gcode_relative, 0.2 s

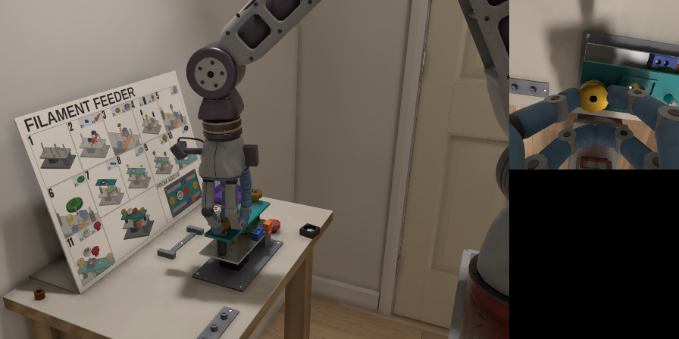R 744 137 113, -6 -1 -100, 17 -98 0, 18, tips 17 -17 145, 18 17 145, -18 5 140, -18 -3 140. Base. Camera 396 762 495, 41 -83 -37, -90 -44 -1

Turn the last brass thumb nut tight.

G91 G1 X-0.1 Y0.5 Z0.2 A0.1 B-0.3 C-1.7 S3.8
